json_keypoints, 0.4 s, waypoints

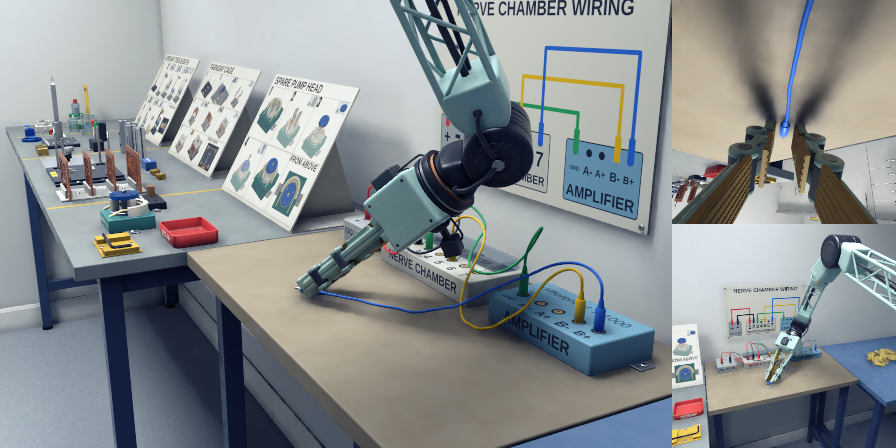R 775 288 28, -46 61 -65, -80 -60 0, 22. Camera 365 -687 405, 39 88 -27, 91 -41 -1
{"arm": {"points": [830.0, 214.5, 105.4, 792.1, 300.2, 27.5, 758.2, 275.0, 27.7]}}

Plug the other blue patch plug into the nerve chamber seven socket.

{"arm": {"points": [828.8, 215.0, 105.7, 782.4, 294.1, 27.6, 766.2, 282.0, 27.6]}}
